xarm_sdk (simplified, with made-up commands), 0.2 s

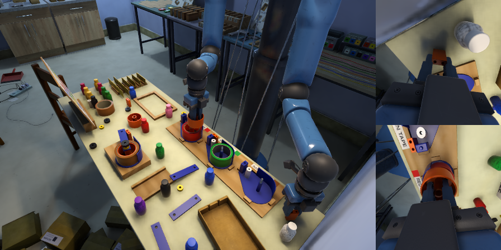R 365 0 121, 0 -1 -100, 100 0 0, 20. L 354 478 31, 0 0 -100, 82 -58 0, 27. Base. Camera 829 532 694, -47 -59 -66, -78 62 0
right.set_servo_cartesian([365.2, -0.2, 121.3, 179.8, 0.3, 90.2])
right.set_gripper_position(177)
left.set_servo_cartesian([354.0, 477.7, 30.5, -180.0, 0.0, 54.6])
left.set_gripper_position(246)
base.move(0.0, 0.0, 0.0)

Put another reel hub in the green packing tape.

right.set_servo_cartesian([365.5, 51.2, 121.1, 179.8, -0.2, 86.1])
right.set_gripper_position(0)
left.set_servo_cartesian([353.9, 477.8, 30.5, -180.0, 0.0, 54.6])
left.set_gripper_position(6)
